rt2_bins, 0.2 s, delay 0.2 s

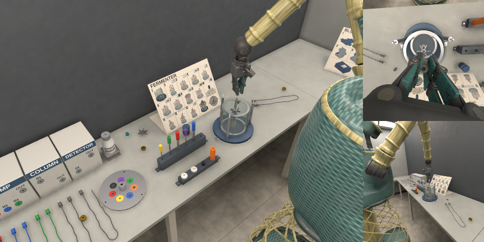R 622 -155 282, -1 -1 -100, 40 92 -1, 12. Base. Camera -48 782 1112, 56 -47 -68, -66 -75 -3

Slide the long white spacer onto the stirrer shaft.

0 128 128 121 128 128 128 255 128 128 128
